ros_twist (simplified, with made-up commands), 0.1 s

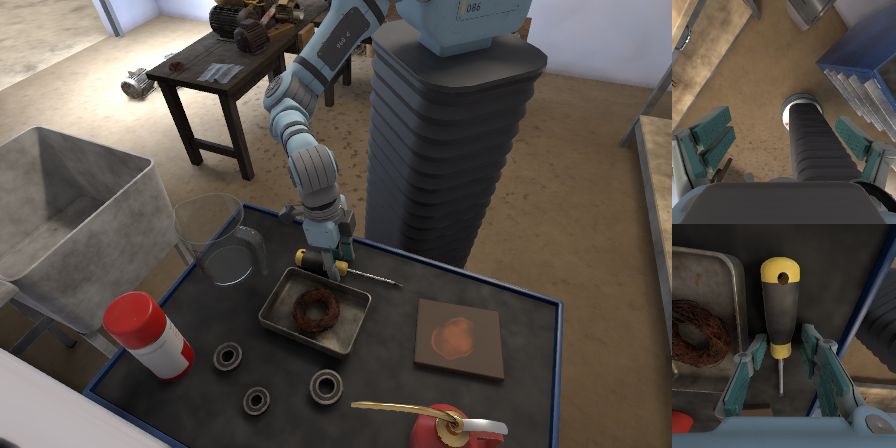R 361 -449 22, 9 11 -99, -78 62 0, 44. L 553 212 316, 0 0 -100, 0 -100 0, 120. Camera 753 -587 603, -63 22 -75, 36 93 -3

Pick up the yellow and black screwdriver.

right_twist: {linear: {x: -0.002, y: 0.003, z: -0.002}, angular: {x: 0.01, y: 0.01, z: -0.02}}
right_gripper: {position: 0.004}
left_twist: {linear: {x: 0.000, y: 0.000, z: 0.000}, angular: {x: 0.00, y: 0.00, z: 0.00}}
left_gripper: {position: 0.120}
